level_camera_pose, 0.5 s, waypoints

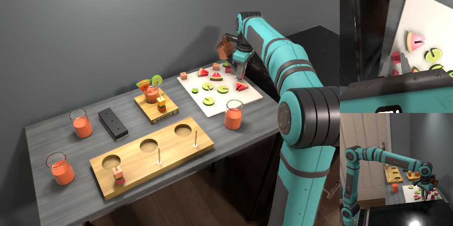R 264 706 938, 0 100 0, -58 0 -81, 21. Base. Camera 1625, -3 70 71, 100 5 0
R566676485500600500442500419021 B500500500

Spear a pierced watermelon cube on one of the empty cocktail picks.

R552663467500600500443500418019
